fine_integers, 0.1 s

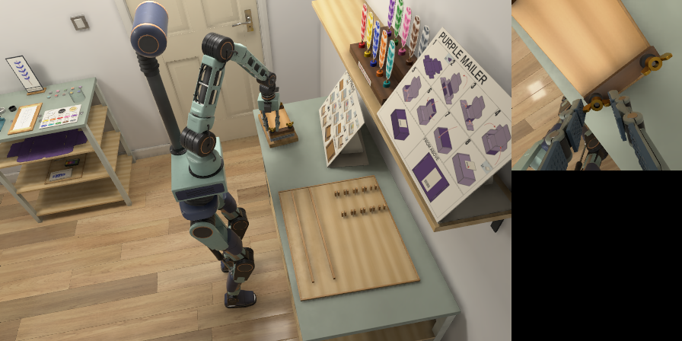R 353 276 112, 0 -1 -100, 95 -31 0, 36. Base. Camera 211 -1180 1399, 1 68 -73, 98 -15 -12
35306,27605,11238,25436,18380,-82,3645,0,0,0

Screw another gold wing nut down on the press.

35204,27609,11238,28262,13537,20,2667,0,-9,0
